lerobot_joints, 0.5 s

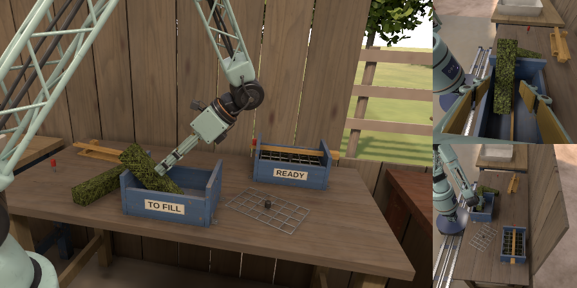R joints 42 31 117 31 69 -151, 505 -207 175, -5 68 -73, 100 0 -7, 82. Torso joints 57. Base. Camera -301 -507 580, 92 17 -37, 19 -98 4
{"j1.pos": 41.6, "j2.pos": 31.0, "j3.pos": 117.3, "j4.pos": 30.8, "j5.pos": 68.7, "j6.pos": -150.8, "grip.pos": 46, "t1.pos": 57.0, "forward.pos": 0.0, "left.pos": 0.0, "turn_left.pos": 0.0}

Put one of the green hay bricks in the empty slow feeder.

{"j1.pos": 43.5, "j2.pos": 32.9, "j3.pos": 116.8, "j4.pos": 33.4, "j5.pos": 72.5, "j6.pos": -153.7, "grip.pos": 46, "t1.pos": 57.1, "forward.pos": 0.0, "left.pos": -0.2, "turn_left.pos": 0.0}
